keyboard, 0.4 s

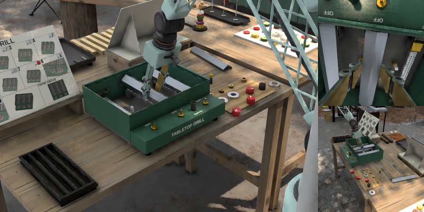R -40 910 1657, -20 95 24, -76 0 -65, 55. Base. Camera 1043, -1 51 86, 100 2 0

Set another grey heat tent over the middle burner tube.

> f7 x10
